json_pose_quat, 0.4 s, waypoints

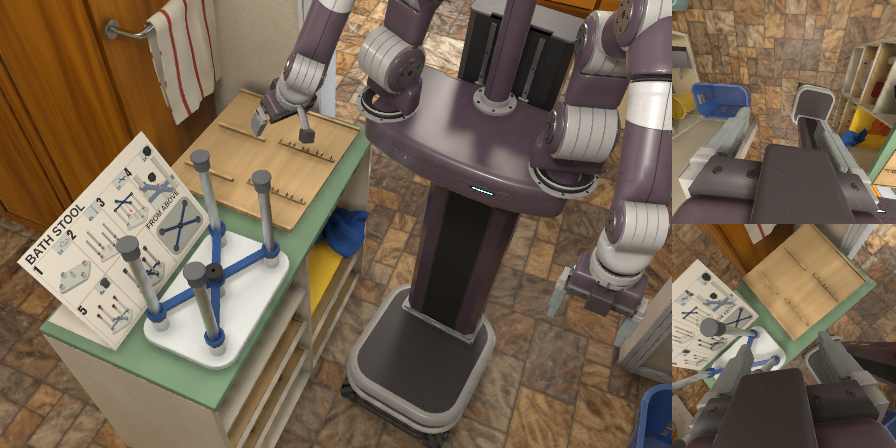R 204 -368 1208, -20 -47 -86, -91 41 -1, 94. L 343 326 1222, 4 5 -100, 1 -100 -5, 94. Base. Camera 961 235 2051, -54 -33 -78, -53 85 1
{"right": {"position": [0.204, -0.368, 1.208], "rotation": [0.221, 0.523, -0.810, 0.147], "gripper": 0.094}, "left": {"position": [0.343, 0.326, 1.222], "rotation": [0.027, -0.999, -0.006, -0.021], "gripper": 0.094}, "base": [0.000, 0.000, 0.000]}

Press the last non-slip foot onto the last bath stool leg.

{"done": true}
